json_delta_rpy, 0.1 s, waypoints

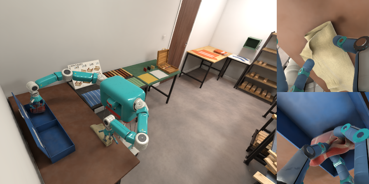R 600 -451 139, 0 -1 -100, 4 -100 1, 1, tips 0 6 120, 30 0 123, 0 20 121, -31 0 124. L 331 192 71, 1 -1 -100, 98 19 0, 45, tips 0 29 123, 94 0 110, 0 -29 123, -96 0 108. Base. Camera 868 783 1116, -68 -47 -56, -65 75 15

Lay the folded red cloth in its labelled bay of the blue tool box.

{"right": {"position": {"x": 5.7, "y": 25.3, "z": -22.2}, "rotation": {"roll": 0.1, "pitch": -0.1, "yaw": -0.3}, "grip": 0.00, "thumb": {"thumb_x": 0.0, "thumb_y": 15.2, "thumb_z": -13.1}, "index": {"index_x": 0.1, "index_y": 0.0, "index_z": 0.2}, "middle": {"middle_x": 0.0, "middle_y": -24.4, "middle_z": -14.1}, "ring": {"ring_x": 0.1, "ring_y": 0.0, "ring_z": 0.0}}, "left": {"position": {"x": -0.4, "y": -0.1, "z": 0.8}, "rotation": {"roll": -0.2, "pitch": 0.1, "yaw": -0.4}, "grip": 0.36, "thumb": {"thumb_x": 0.0, "thumb_y": -0.2, "thumb_z": 0.0}, "index": {"index_x": 2.6, "index_y": 0.0, "index_z": -2.5}, "middle": {"middle_x": 0.0, "middle_y": 0.4, "middle_z": 0.3}, "ring": {"ring_x": -0.3, "ring_y": 0.0, "ring_z": -0.3}}, "base": {"forward": -0.8, "left": 0.0, "turn_left": 0.0}}
